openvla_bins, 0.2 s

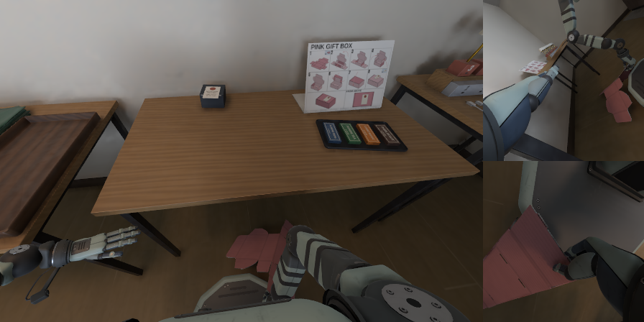R 146 593 772, 28 -6 96, -47 86 19, 0, tips 14 35 104, 17 45 105, 3 42 105, -10 41 101. L -378 279 532, 40 46 79, -84 54 11, 25, tips 47 -87 62, 23 -120 82, 3 -129 85, -15 -121 82. Base. Camera 1300, 0 -65 -76

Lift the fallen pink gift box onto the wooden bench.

135 108 113 113 133 126 0 127 127 129 128 127 127 128 128 128 128 128 128 128 128 128 128 128 128 78 128 128 128 128 128 128 128 128 128 128 128 128 128 128 128
